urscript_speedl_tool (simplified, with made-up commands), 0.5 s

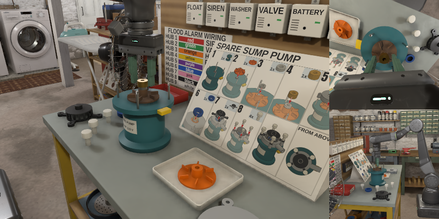R -61 210 668, 0 100 0, -87 0 49, 44. Base. Camera 396, 0 41 91, 100 1 0

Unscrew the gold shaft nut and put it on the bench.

speedl(in_tool([0.001, 0.001, 0.001, 0.00, 0.00, -0.01]), a=5)
rq_move(254)
set_base([0.000, 0.000, 0.000])
